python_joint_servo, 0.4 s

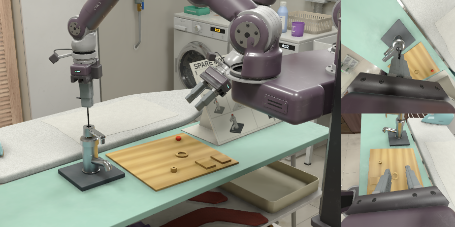R joints -14 35 61 68 102 46 2, 442 65 1045, 16 76 -63, 97 -1 25, 40. L joints 27 52 12 72 1 44 -169, 505 412 1098, 0 -1 -100, 62 -78 1, 3. Torso joints 935. Base. Camera -834 1079 1621, 76 -55 -35, -58 -81 0
right.servo_j([-0.239, 0.613, 1.069, 1.180, 1.787, 0.799, 0.029])
right.gripper.move(0.040)
left.servo_j([0.468, 0.915, 0.203, 1.257, 0.011, 0.769, -2.947])
left.gripper.move(0.003)
torso.move(0.935)
base.move(0.000, 0.000, 0.000)

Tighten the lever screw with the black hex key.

right.servo_j([-0.239, 0.612, 1.069, 1.180, 1.787, 0.799, 0.029])
left.servo_j([0.466, 0.903, 0.205, 1.266, 0.007, 0.765, -2.864])
left.gripper.move(0.000)
